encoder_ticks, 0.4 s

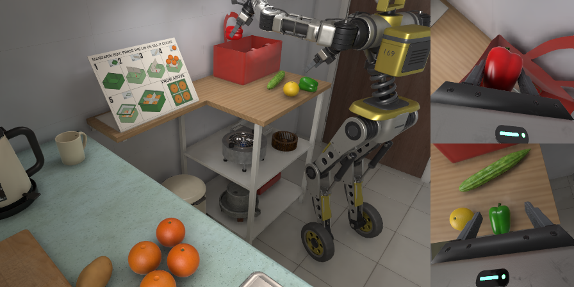R joints 84 -2 -98 125 -136 98 105, 310 95 153, 59 22 -78, 36 -93 0, 92. L joints 96 34 -84 60 -121 91 71, 644 350 274, 36 40 -84, 75 -66 0, 64. Torso joints 411. Base. Camera -833 1213 632, 76 -39 -51, -46 -89 0
3009,2026,936,3467,496,3161,3238,92,3145,2436,1093,2729,667,3083,2857,64,411,0,0,2048

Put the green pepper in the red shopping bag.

3010,1943,896,3466,493,3177,3306,92,3145,2412,1087,2671,656,3077,2859,54,413,0,0,2048
